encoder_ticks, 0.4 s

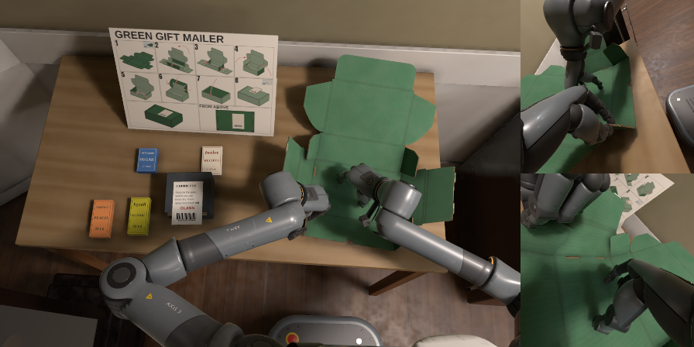R joints 27 35 -55 110 22 -62 36, 520 -16 18, 0 1 -100, 84 54 0, 42, tips 16 8 123, 27 89 124, 6 44 75, -13 40 67. L joints 39 69 -57 131 69 -57 -1, 433 112 79, -8 15 -99, -35 92 16, 0, tips 14 -41 122, 24 -51 124, 6 -44 65, -13 -42 57. Torso joints 660. Base. Camera 124 204 1213, 35 2 -94, 3 -100 -2
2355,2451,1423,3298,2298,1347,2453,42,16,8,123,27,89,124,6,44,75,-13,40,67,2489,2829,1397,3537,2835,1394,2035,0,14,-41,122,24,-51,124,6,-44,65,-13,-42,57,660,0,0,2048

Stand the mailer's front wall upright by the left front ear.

2333,2448,1415,3276,2266,1391,2457,33,19,16,124,27,88,124,6,44,75,-13,40,67,2480,2778,1389,3500,2661,1423,2142,0,22,-65,111,22,-29,111,6,-45,64,-13,-43,56,659,0,0,2048
